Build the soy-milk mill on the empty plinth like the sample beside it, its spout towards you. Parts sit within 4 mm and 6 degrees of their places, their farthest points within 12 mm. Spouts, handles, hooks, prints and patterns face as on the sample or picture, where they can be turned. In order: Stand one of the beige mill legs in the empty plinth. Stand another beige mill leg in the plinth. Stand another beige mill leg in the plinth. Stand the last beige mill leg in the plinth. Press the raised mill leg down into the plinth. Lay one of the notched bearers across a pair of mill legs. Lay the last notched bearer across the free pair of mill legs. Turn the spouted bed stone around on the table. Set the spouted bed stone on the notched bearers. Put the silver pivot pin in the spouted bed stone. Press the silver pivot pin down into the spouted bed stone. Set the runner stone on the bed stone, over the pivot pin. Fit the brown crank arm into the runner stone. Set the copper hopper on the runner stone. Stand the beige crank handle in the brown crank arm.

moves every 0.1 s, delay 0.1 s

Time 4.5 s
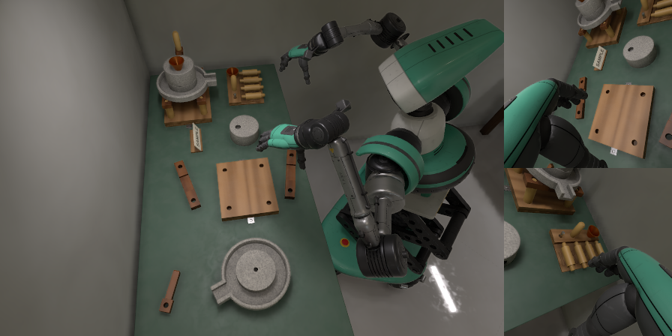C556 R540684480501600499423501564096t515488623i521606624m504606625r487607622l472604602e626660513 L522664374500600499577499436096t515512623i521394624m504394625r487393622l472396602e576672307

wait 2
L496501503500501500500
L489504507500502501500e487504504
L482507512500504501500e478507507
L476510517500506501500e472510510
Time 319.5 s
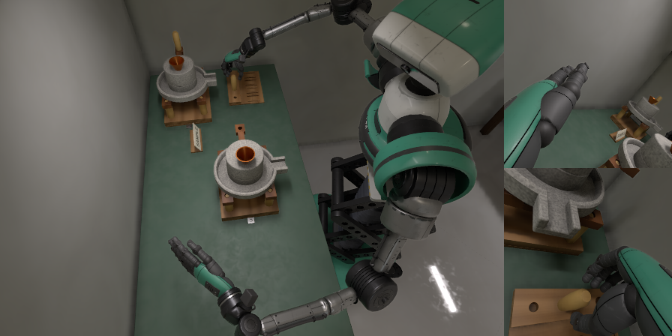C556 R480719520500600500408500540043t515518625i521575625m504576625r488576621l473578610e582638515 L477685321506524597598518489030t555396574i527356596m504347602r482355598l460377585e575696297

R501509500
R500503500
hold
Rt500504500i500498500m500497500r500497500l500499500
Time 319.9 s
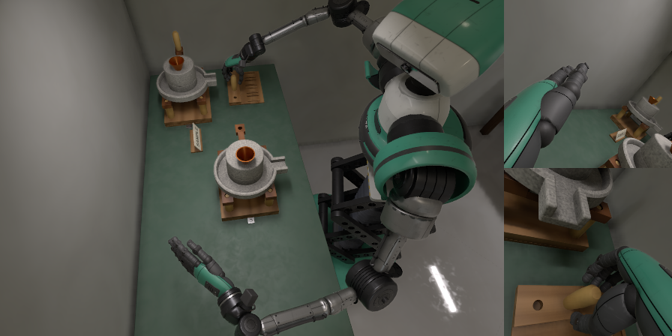C556 R480723520500600500408500540043t515518625i521575625m504576625r488576621l473578610e580639514 L477685321506524597598518489030t555396574i527356596m504347602r482355598l460377585e575696297

Rt500509500i500492500m500491500r500492500l500493500
Rt500513500i500488500m500488500r500488500l500490500
Rt500502499i500497500m500498500r500494500l500493500
Rt501513497i500494499m500497499r500494500l500493500
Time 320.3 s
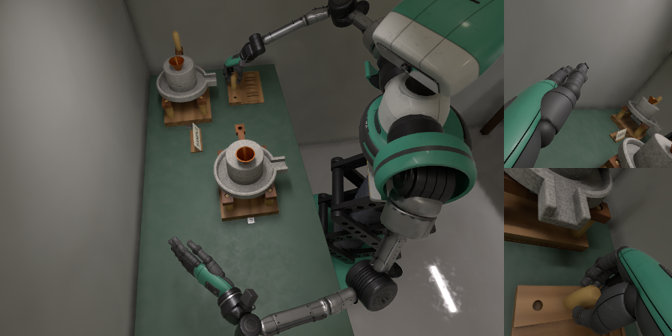C556 R480723520500600500408500540024t515527625i521566625m504566626r488567622l472570610e580639514 L477685321506524597598518489030t555396574i527356596m504347602r482355598l460377585e575696297

Rt503528490i500487496m500492497
Rt505541480i499478492m500487495
Rt505539480i499477491m500486495r500497500l500497500
Rt504536481i499476491m501484494
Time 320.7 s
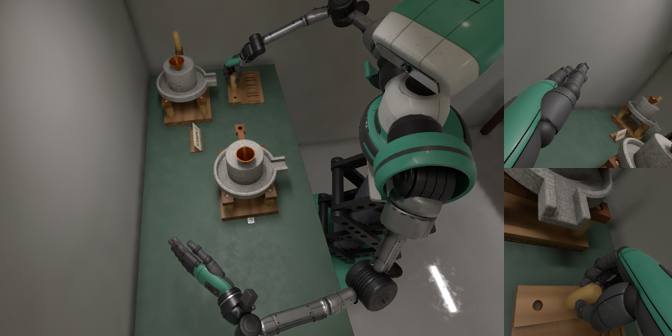C556 R480723520500600500408500540017t516535623i521566625m503567625r488563622l472565610e580639514 L477685321506524597598518489030t555396574i527356596m504347602r482355598l460377585e575696297

hold
Rt504533483i498477491
Rt503528486i496483493m502484493
Rt503523490i496486495m501488496
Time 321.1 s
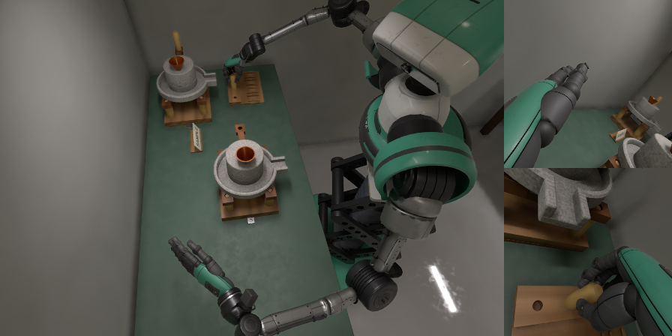C556 R480723520500600500408500540015t515536623i524563625m503568626r488561622l472563610e580639514 L477685321506524597598518489030t555396574i527356596m504347602r482355598l460377585e575696297

Rt502517493i496490496m501490496
R502500499500500501500t502515494i498491497
R503499498501500502500t502511497i498492498m502489496
R503498497502500502500t501509497i499494498m502490496
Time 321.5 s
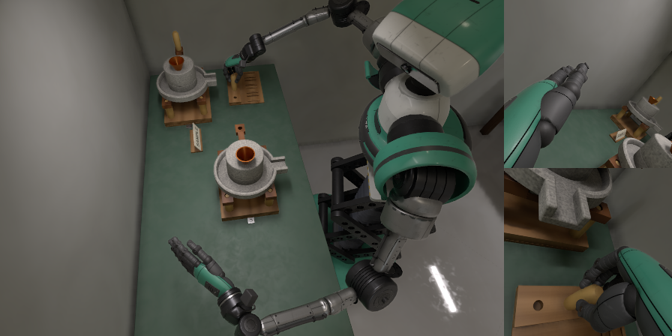C556 R481723519499600500409499540016t515534623i522563625m503568626r488561622l472563610e581639514 L477685321506524597598518489030t555396574i527356596m504347602r482355598l460377585e575696297

R502497497502500502500t501513496i499493498
R502491498i499494498
R501484499t502518494i499493498m500491497
R501481500t502521492i499491497
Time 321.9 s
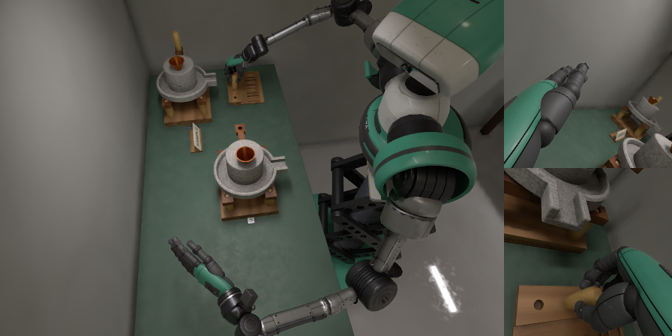C556 R481721519497600502409496540017t516533624i521562624m504567625r488561622l472563610e583639515 L477685321506524597598518489030t555396574i527356596m504347602r482355598l460377585e575696297

R500483500t502522492m500490497
R500489500i499490497m501489496
Rt501520492
hold
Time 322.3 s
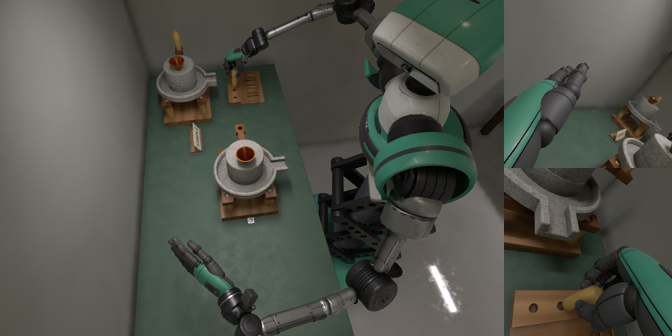C556 R481715519497600502409496540016t516534623i521563625m503567626r488561622l472563610e585637516 L477685321506524597598518489030t555396574i527356596m504347602r482355598l460377585e575696297

Rt501518493i499491497m501489496
R500499499
R500494498
R501487495500499500500
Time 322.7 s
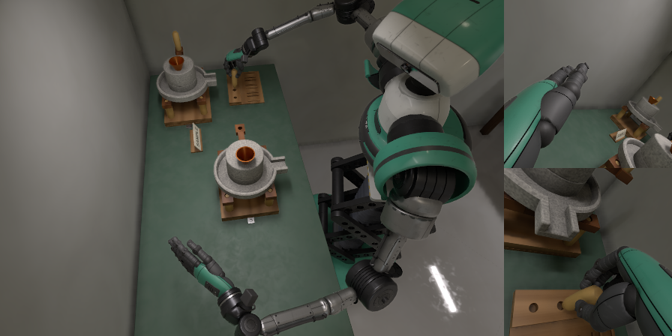C556 R481715519497600502409496540016t516534623i521563625m503567626r488561622l472563610e585637516 L477685321506524597598518489030t555396574i527356596m504347602r482355598l460377585e575696297

R502481487500498500500
R503477477501498500500e504490501
R503475469501497500500e504491501
R503475464500497500500t500519493i499490497e504492501
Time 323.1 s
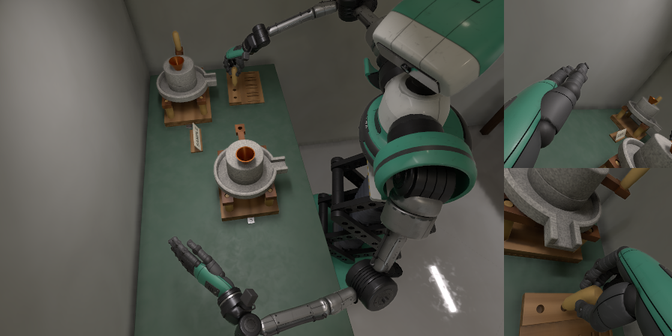C556 R482707512497600503408496538016t516534623i521563625m503567626r488561622l472563610e587635517 L477685321506524597598518489030t555396574i527356596m504347602r482355598l460377585e575696297

R504478461500497500500t501521492i499489496m501488495e501495500
R504476459500496500500e498493499
R505477458500496499500t501520492
R505478456500496499500t501521492i500490497
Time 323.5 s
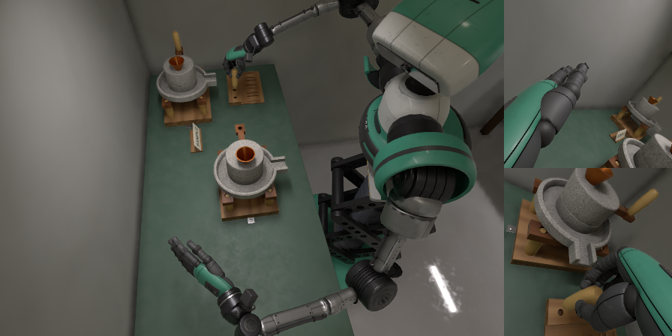C556 R484697496496600503406496533016t516534623i520563624m503567625r488561622l472563610e588632517 L477685321506524597598518489030t555396574i527356596m504347602r482355598l460377585e575696297

R504477454500496500500
R505478452500496500500
R505478451500495499500e484487493
R505477450500495499500e482485490
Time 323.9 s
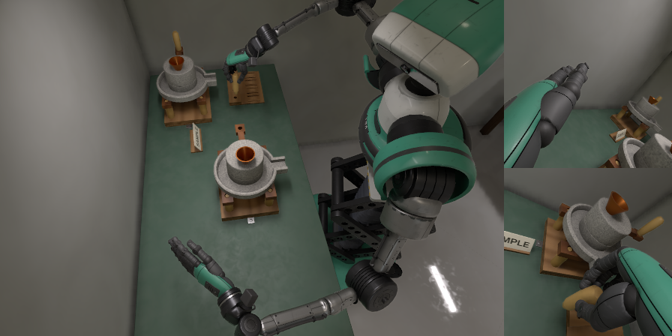C556 R486688477497600503404496528016t516534623i521563625m503567625r488561622l472563610e584630515 L477685321506524597598518489030t555396574i527356596m504347602r482355598l460377585e575696297

R505477450500495500500e479485487
R506479450500496500500t500520492e479488487
R505480452500496500500e478487485
R505480453500496499500e478484483
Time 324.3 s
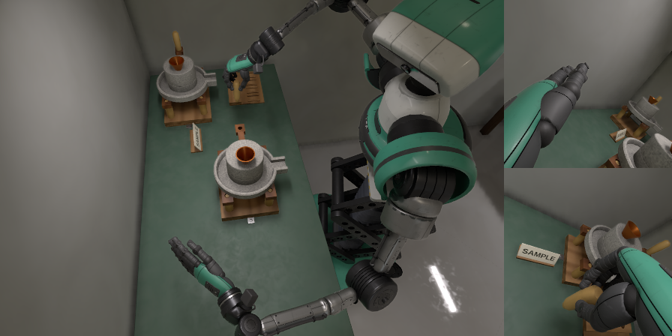C556 R488679457497600503403496522016t515534623i521563625m503567625r488561622l472563610e576624511 L477685321506524597598518489030t555396574i527356596m504347602r482355598l460377585e575696297

R505481454500496500500
R505484455501496500500
R504485457500496500500
R504487458500496499500
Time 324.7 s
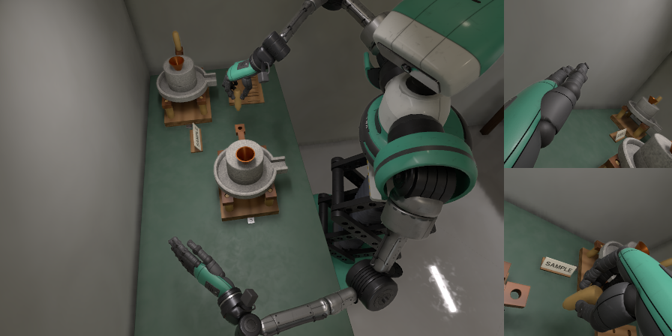C556 R490672438497600504401496516016t515534623i521563625m503567625r488561622l472563610e567618503 L477685321506524597598518489030t555396574i527356596m504347602r482355598l460377585e575696297

R504490461500496500500e482488478
R504494464500496500500e484489479
R503499474
R502504484t500519493i499491497
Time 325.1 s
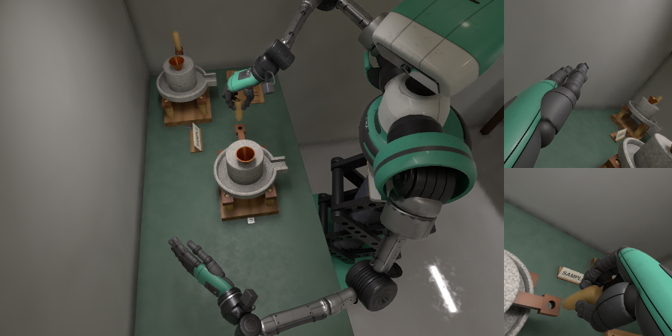C556 R491669422497600504401496511016t515534623i521563625m503567625r488561622l472563610e559614494 L477685321506524597598518489030t555396574i527356596m504347602r482355598l460377585e575696297

R501505493500499500500
hold
hold
hold
R500504501499501499500
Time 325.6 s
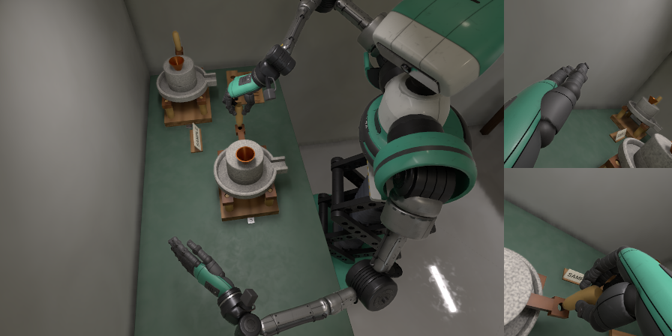C556 R492670420497600504401496510016t515534623i521563625m503567625r488561622l472563610e557614492 L477685321506524597598518489030t555396574i527356596m504347602r482355598l460377585e575696297

R500508501
R500511501499501499500
R500512501
R500513501
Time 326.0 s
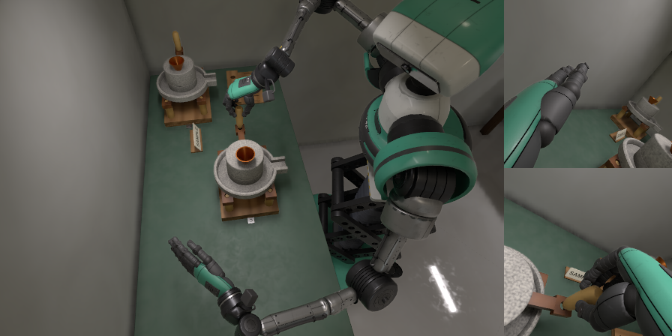C556 R492673420498600503401498511016t515534623i521563625m503567625r488561622l472563610e556615492 L477685321506524597598518489030t555396574i527356596m504347602r482355598l460377585e575696297

R500511500
R500507500
hold
hold
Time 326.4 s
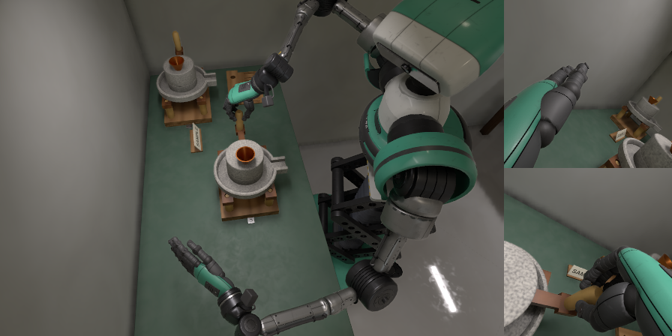C556 R491677420498600503401498511016t515534623i521563625m503567625r488561622l472563610e556617492 L477685321506524597598518489030t555396574i527356596m504347602r482355598l460377585e575696297

hold
Rt500510497i499496499m501494498
Rt500499500i500499500m500499500
Ri500501500m500501500r500501500l500501500
Rt500499500i500502500m500502500r500502500l500502500
Rt500499500i500503500m500502500r500503500l500503500
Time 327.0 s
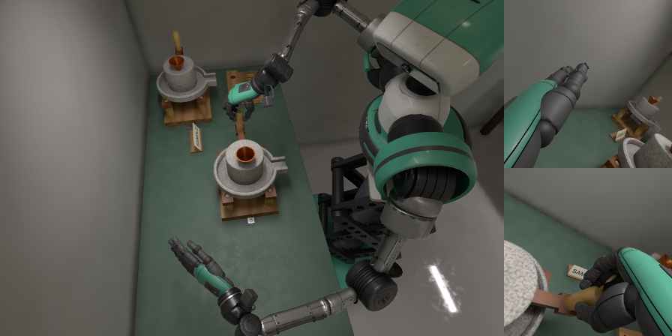C556 R491678420498600503401498511020t515531624i521564625m503568626r488561622l472564610e556617492 L477685321506524597598518489030t555396574i527356596m504347602r482355598l460377585e575696297

Rt500498500i500503500m500502500r500504500l500504500
Rt500489500i500509500m500508499r500511500l501511500
Rt500488500i500509500r500511500l501511500
Rm501504500r500509500l500509499
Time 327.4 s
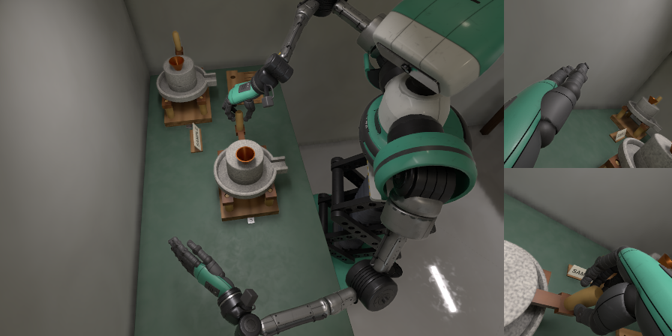C556 R491678420498600503401498511032t515525624i521570625m503574625r488569622l473572610e556617492 L477685321506524597598518489030t555396574i527356596m504347602r482355598l460377585e575696297

hold
hold
Rt500499501m500499500
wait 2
R501493500
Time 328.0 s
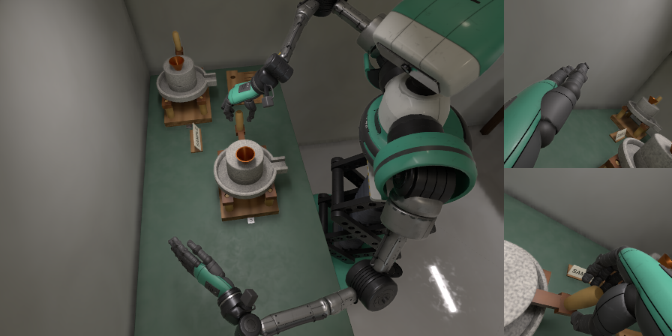C556 R491678420498600503401498511042t515518625i521575625m504575626r487575622l472578609e556617492 L477685321506524597598518489030t555396574i527356596m504347602r482355598l460377585e575696297

R501485500
R500476500e505489501
R500470503e507486501
R502468511
